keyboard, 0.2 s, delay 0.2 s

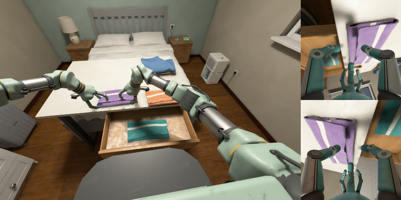R -144 533 495, -40 91 14, -33 0 -94, 59, tips 0 -38 147, 32 19 147, -33 19 147. L -311 533 468, 34 91 25, -59 0 81, 59, tips 0 38 146, 32 -19 146, -33 -19 147. Base. Head -8 48. Camera 1434, 0 75 67, 100 0 0

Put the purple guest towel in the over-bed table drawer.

R> f12 w12 x1 L> d1 f12 w12
